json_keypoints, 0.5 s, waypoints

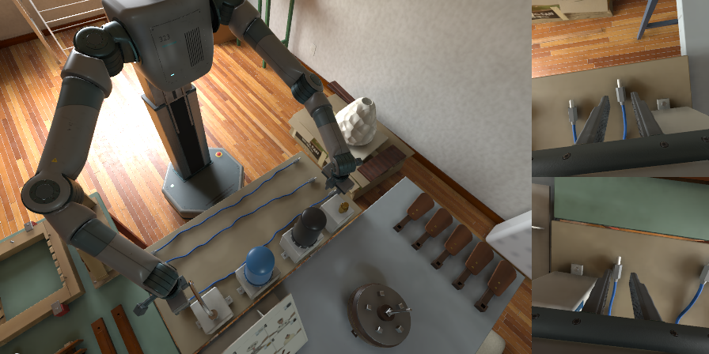R 680 -499 39, 8 -5 -100, -99 11 -8, 34. L 768 223 40, 1 18 -98, 99 -11 0, 40. Base. Camera 901 -400 1017, -33 40 -85, 70 72 6
{"right": {"points": [670.6, -492.4, 158.9, 706.5, -501.7, 41.6, 653.0, -495.9, 37.2]}, "left": {"points": [766.2, 202.1, 157.7, 797.8, 220.1, 39.4, 738.1, 226.5, 39.7]}, "base": [0.0, 0.0, 0.000]}

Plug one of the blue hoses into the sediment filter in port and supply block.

{"right": {"points": [675.5, -494.4, 136.0, 711.8, -504.0, 18.9, 658.3, -498.2, 14.3]}, "left": {"points": [768.4, 206.5, 133.8, 800.5, 224.6, 15.7, 740.8, 231.1, 15.7]}, "base": [0.2, -0.2, 0.000]}
